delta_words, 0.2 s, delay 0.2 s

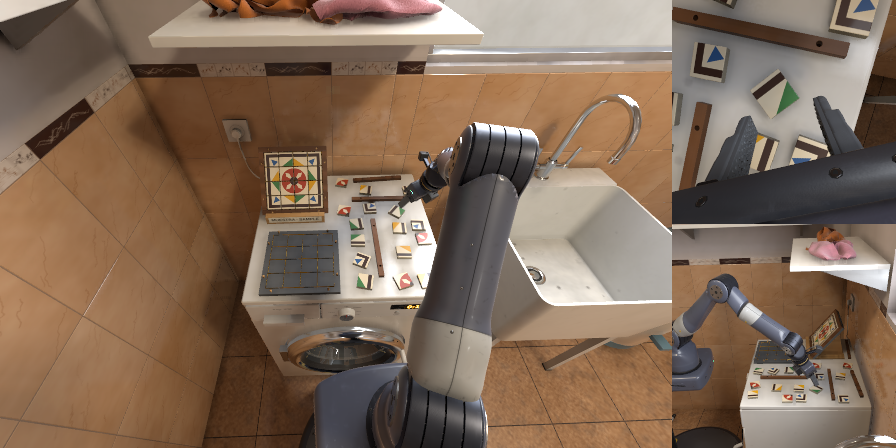R 245 631 666, -23 91 35, 85 1 52, 55. Base. Camera 711, 0 75 66, 100 0 0

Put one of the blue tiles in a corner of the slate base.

R right 24 down 18 away 107 tipnear 1 cw 23 tipright 1 B500500500
